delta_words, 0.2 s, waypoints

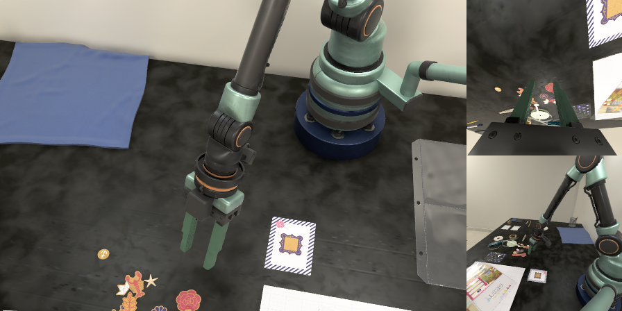R -55 715 404, -22 94 -26, 77 0 -63, 38. Camera 766, 0 76 64, 100 0 0

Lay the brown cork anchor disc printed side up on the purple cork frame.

R left 90 down 10 away 10 tipaway 5 cw 10 tipright 6 close 6
